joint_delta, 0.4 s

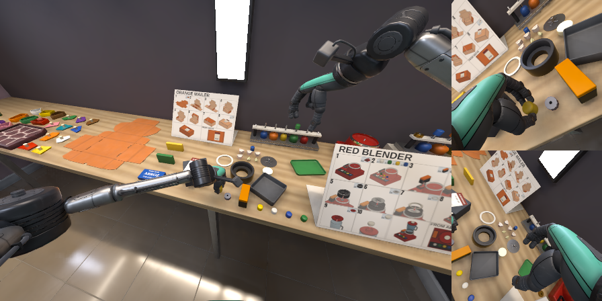R joints 86 61 -58 110 77 -84 31, 497 -218 367, -1 1 -100, 97 26 -1, 63, tips 15 7 125, 24 85 125, 6 85 125, -10 40 66, -22 39 59. L joints 62 35 -83 104 31 -65 62, 491 26 66, 1 -1 -100, -96 26 -1, 17, tips 15 -30 124, 24 -62 125, 6 -62 125, -10 -41 58, -21 -39 53. Torso joints 322. Base. Head 0 36. Camera 111 0 569, 78 0 -63, 0 -100 0

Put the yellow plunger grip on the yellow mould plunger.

R500500500500500500500501t500500500i500500500m500500500r500500500l500500500 L507502507507512489494486t501487496i499507498m500506498r499498498l500499498 B500500500 E499499
